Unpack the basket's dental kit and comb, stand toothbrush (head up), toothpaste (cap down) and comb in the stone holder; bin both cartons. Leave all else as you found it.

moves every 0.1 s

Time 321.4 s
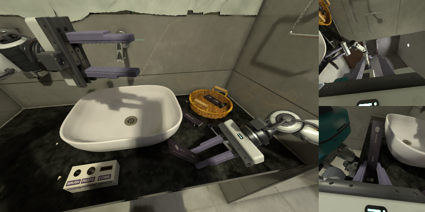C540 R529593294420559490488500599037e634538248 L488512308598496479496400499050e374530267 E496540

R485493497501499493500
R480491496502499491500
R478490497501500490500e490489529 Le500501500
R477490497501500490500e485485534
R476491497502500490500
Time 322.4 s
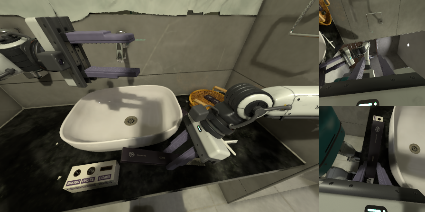C540 R504586291447584493487500599037e614523283 L488512308598496479496400499050e374531267 E496540

R474501497502500492500e459477529
R475503497502500491500
R475505496501500492500
R474506496501500492500
R473506496501500493500
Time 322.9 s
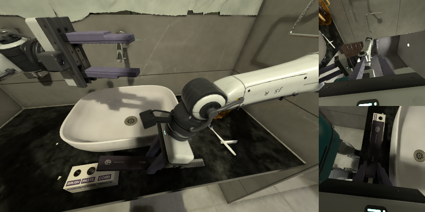C540 R490588289461592495487500599037e590513297 L488512308598496479496400499050e374531267 E496540

R473506496501500493500
R477505496501500494500
R481504497501500496500
R489502499
hold
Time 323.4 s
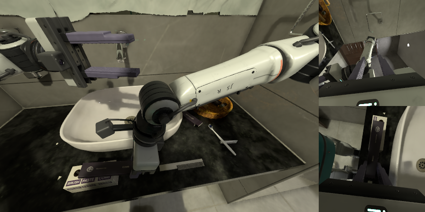C540 R479591287471596496487500599037e571510302 L488512308598496479496400499050e374531267 E496540

hold
hold
R500489499500501500500e501491496
R501476499
R503463498498504501500
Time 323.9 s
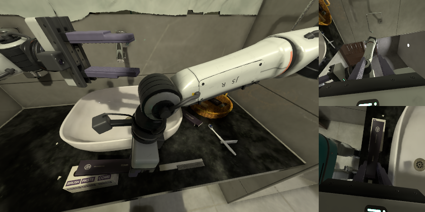C540 R479585287470595496488500599037e572506301 L488512308598496479496400499050e374531267 E496540

R505454497496507502500
R509449498495510503500
R513451500495512503500
R522463510494515501500
R531477522493517499500e532497486
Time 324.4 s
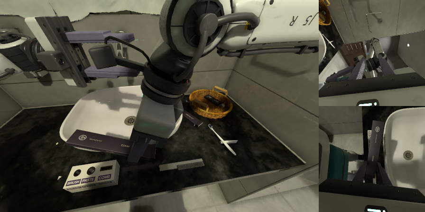C540 R486561288465594495509509599037e585500294 L488512308598496479496400499050e374531267 E496540

R538490533493520498500
R543499540494522495500
R544502544494524493500
R543502546495526491500
R543502547496527489500
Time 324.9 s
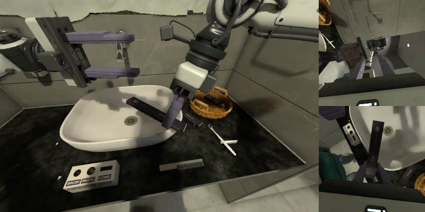C540 R509558309472596497551518584037e599502287 L488512308598496479496400499050e374531267 E496540

R543503547496528488500e499493496
R542505547497529488500
R541507548499527487500
R541512548500522488500
R540517546501516490500
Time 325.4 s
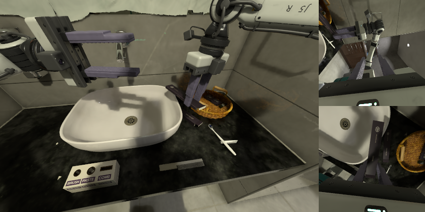C540 R533561335492600500588507547037e597501288 L488512308598496479496400499050e374531267 E496540

R535523541502508493500
R528530535503501495500
R516540525503494498500
R505549514503489500500e504518506
R497550505503487501500
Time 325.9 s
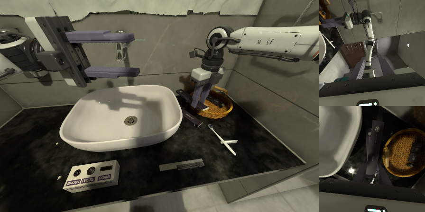C540 R545581350498600503588500548037e597509292 L488512308598496479496400499050e374531267 E496540

R492546500503487502500
R493536498502491502500
R496525499501495501500
R498515500501498500500
R500508500501500500510
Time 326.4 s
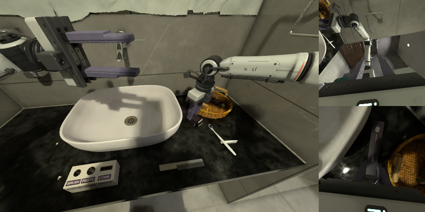C540 R543598350496600505580500561037e598517294 L488512308598496479496400499050e374531267 E496540

hold
R500501500
hold
hold
hold
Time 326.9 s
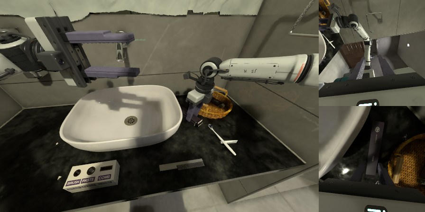C540 R543599350495600506580500560047e599517294 L488512308598496479496400499050e374531267 E496540

R500490499 L483501503
R502480498499501500479 L467501506
R507478493495503498500 L460501508
R514482486489506496500 L464501507
R523488477482511493500 L479501504
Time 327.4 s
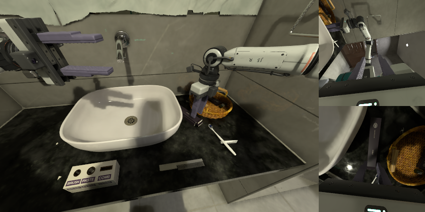C540 R547590345499600495584504554027e598514293 L471513311598496479496400499050e370532262 E496540

R531495468476515490500 L494500501
R536500463473516488500
R536500462474516487500e491505507
R531499467477513487500 L500500500
R524499474482510488500
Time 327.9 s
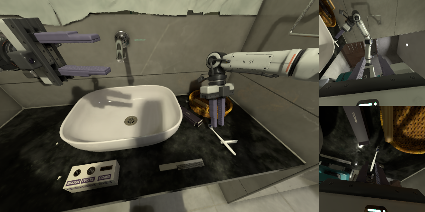C540 R565589326512585449596503526026e594516296 L471513311598496479496400499050e370532262 E496540

R514500485490506493500
hold
hold
hold
hold
hold
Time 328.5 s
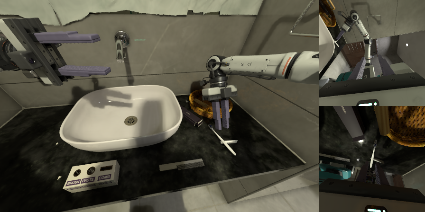C540 R567589324513582444597500523026e594518297 L471513311598496479496400499050e370532262 E496540

R501512498
R501524495
R502527494
R502524495
R501518496500500500500
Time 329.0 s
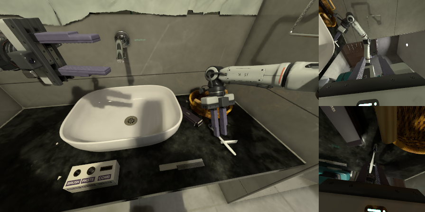C540 R568600321513582444597500523026e595522297 L471513311598496479496400499050e370532262 E496540

R500511498
R500505499
hold
hold
R500500500500500500496
hold
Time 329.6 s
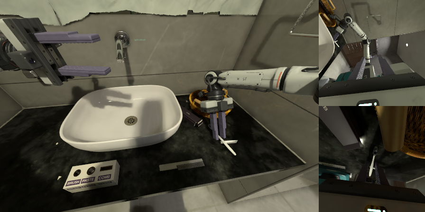C540 R568603321513582444597500523026e596524298 L471513311598496479496400499050e370532262 E496540

hold
hold
R500500501500500500496
hold
R500500500500500500496
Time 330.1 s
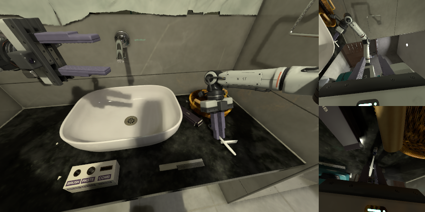C540 R568603321513582444597500523014e595524298 L471513311598496479496400499050e370532262 E496540

hold
R500500500500500500496
hold
R500500500500500500497
hold
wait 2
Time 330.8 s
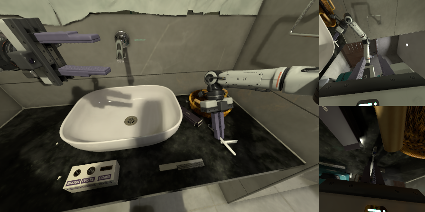C540 R568603321513582444597500523010e595524298 L471513311598496479496400499050e370532262 E496540

R499489499
R496477499500499502500
R487467497501497507500
R477461493502496512500e509480490
R466457490504494517500
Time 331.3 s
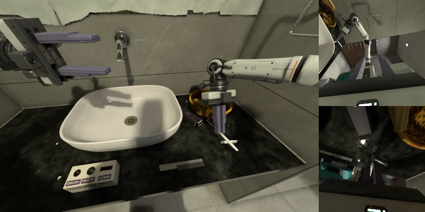C540 R562589319507584446596509527010e598517294 L471513311598496479496400499050e370532262 E496540

R458456488505492521500
R455456487506491523500
R453456487507491523500
R451461487508492522500
R448469486509492522500e505493493
